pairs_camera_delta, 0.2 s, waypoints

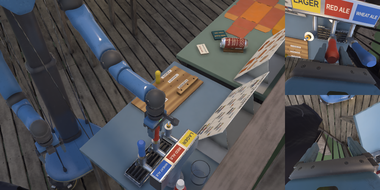R -426 286 1347, 3 65 76, 84 -43 33, 94. L 55 159 1217, 3 65 76, -65 59 -48, 41. Base. Camera 1341, -4 -65 -76

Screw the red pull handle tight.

R: position x=+0 y=+0 z=+0 | L: position x=+3 y=+1 z=-1 rotation rx=-0.1 ry=-1.3 rz=-1.5 | base forward=+0 left=+0 turn_left=+0.0
